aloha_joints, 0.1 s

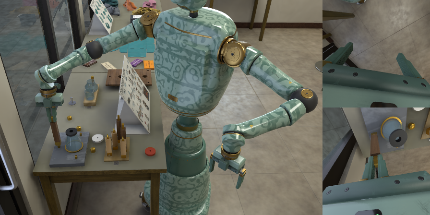R joints 65 36 -56 54 98 -95 -6, 597 -340 199, 14 15 -98, -72 69 0, 9. L joints 21 79 -41 115 98 -89 59, 331 421 174, 0 0 -100, 0 100 0, 110. Torso joints 450. Base. Camera 1098 742 1051, -62 -53 -58, -66 75 3
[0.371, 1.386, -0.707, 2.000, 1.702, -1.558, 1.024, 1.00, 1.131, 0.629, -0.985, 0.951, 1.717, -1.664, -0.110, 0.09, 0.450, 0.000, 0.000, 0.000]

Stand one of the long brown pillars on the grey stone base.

[0.371, 1.386, -0.707, 1.999, 1.702, -1.558, 1.023, 1.00, 1.116, 0.634, -0.979, 0.957, 1.710, -1.642, -0.133, 0.00, 0.450, 0.000, 0.000, 0.000]
